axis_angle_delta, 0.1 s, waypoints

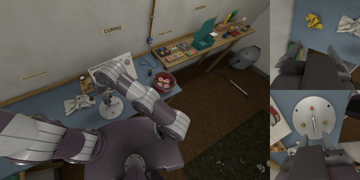R 364 143 121, -1 5 -100, -94 -33 -1, 50. L 231 563 377, 21 46 -86, 30 -87 -39, 94. Base. Camera 7 -10 882, 49 -10 -87, -20 -98 0

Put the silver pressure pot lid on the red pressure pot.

right position: -0.3 1.0 -2.1; rotation: -0.61 -0.10 -0.79 4.5
left position: 0.0 -0.1 0.0; rotation: 0.94 -0.06 0.35 0.7
base: 0.0 0.0 0.0
